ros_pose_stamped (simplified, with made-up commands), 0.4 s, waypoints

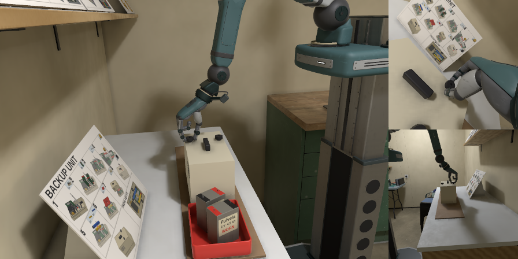R 584 18 187, 0 0 -100, 100 0 0, 11, tips 14 28 125, 15 65 125, 7 45 69. Camera 785 1007 587, -20 -92 -35, -97 23 -5
pose: {position: {x: 0.5843, y: 0.0180, z: 0.1871}, orientation: {x: 0.706, y: 0.708, z: 0.002, w: 0.001}}
gripper: {position: 0.0114}
thumb: {thumb_x: 0.0138, thumb_y: 0.0283, thumb_z: 0.1247}
index: {index_x: 0.0152, index_y: 0.0648, index_z: 0.1255}
middle: {middle_x: 0.0069, middle_y: 0.0447, middle_z: 0.0694}

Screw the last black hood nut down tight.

pose: {position: {x: 0.5842, y: 0.0179, z: 0.1873}, orientation: {x: 0.706, y: 0.708, z: 0.002, w: 0.001}}
gripper: {position: 0.0133}
thumb: {thumb_x: 0.0037, thumb_y: 0.0282, thumb_z: 0.1246}
index: {index_x: 0.0265, index_y: 0.0655, index_z: 0.1254}
middle: {middle_x: 0.0069, middle_y: 0.0446, middle_z: 0.0686}
